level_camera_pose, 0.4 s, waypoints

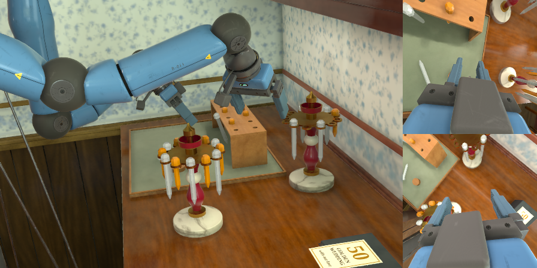R 105 336 998, 28 84 47, 86 0 -51, 94. L -70 471 1339, 57 81 -14, 13 -25 -96, 36. Base. Camera 637, -3 36 93, 100 8 0
R526584499528584547586500449094 L483618585557581486513475404036 B500500500

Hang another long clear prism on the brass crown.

R526584500 L460632597526597502545490411036
